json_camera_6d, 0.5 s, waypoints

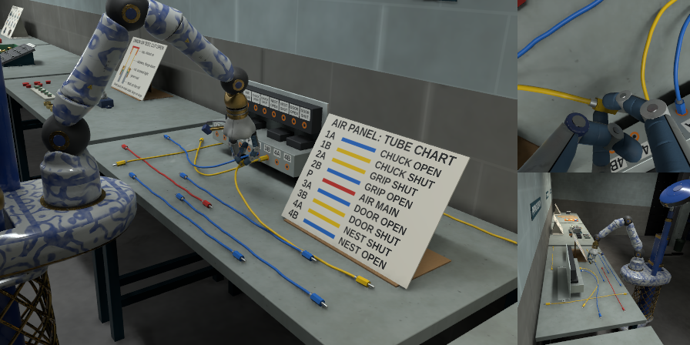R -48 -34 1515, 6 83 55, 41 -53 75, 17, tips 0 28 102, 11 1 144, -11 2 144. Base. Camera 609, 2 -93 -36
{"arm": {"position": [-0.048, -0.034, 1.515], "rotation": [-0.911, -0.176, 0.373, 0.407, -0.526, 0.747], "gripper": 0.017, "thumb": [0.000, 0.028, 0.102], "index": [0.011, 0.001, 0.144], "middle": [-0.011, 0.002, 0.144]}, "base": [0.000, 0.000, 0.000]}

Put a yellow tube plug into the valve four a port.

{"arm": {"position": [0.003, -0.029, 1.562], "rotation": [-0.588, -0.293, 0.754, 0.778, -0.460, 0.428], "gripper": 0.017, "thumb": [0.000, 0.028, 0.102], "index": [-0.011, 0.000, 0.132], "middle": [0.010, -0.001, 0.132]}, "base": [0.000, 0.000, 0.000]}
